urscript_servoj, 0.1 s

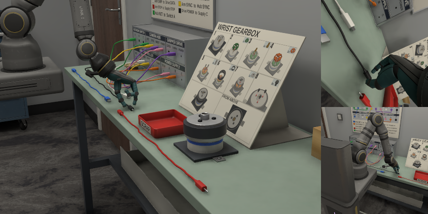R joints 16 33 -26 139 -30 -39 -7, 357 -230 824, 3 -37 -93, 100 0 4, 11, tips 13 22 104, 13 56 105, 6 37 62. Torso joints 568. Base. Camera -45 -1522 1224, 35 89 -30, 93 -38 -4
servoj([0.2780, 0.5823, -0.4477, 2.4269, -0.5205, -0.6887, -0.1306])
rq_move(219)
set_thumb([0.013, 0.022, 0.104])
set_index([0.013, 0.056, 0.105])
set_middle([0.006, 0.037, 0.062])
set_torso([0.568])
set_base([0.000, 0.000, 0.0000])

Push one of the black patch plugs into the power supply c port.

servoj([0.2803, 0.6451, -0.4370, 2.4107, -0.4867, -0.7326, -0.1438])
set_thumb([0.013, 0.023, 0.104])
set_index([0.012, 0.056, 0.105])
set_base([0.000, 0.000, -0.0001])
